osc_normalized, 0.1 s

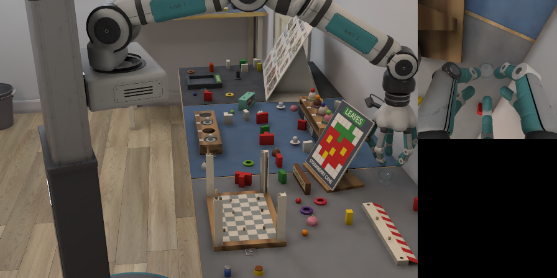R 684 -340 84, 0 0 -100, 66 -75 0, 46, tips 0 -31 146, 30 -10 146, 18 25 146, -18 25 147, -29 -10 147. Base. Camera -185 -1430 756, 29 86 -42, 94 -34 -3

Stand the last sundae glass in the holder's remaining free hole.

[0.004, 0.006, 0.000, 0.000, 0.000, 0.000, 0.41, 0.000, 0.000, 0.000, 0.000, 0.000, 0.000, 0.000, 0.000, 0.000, 0.000, 0.000, 0.000, 0.000, 0.000, 0.000, 0.000, 0.000, 0.000]
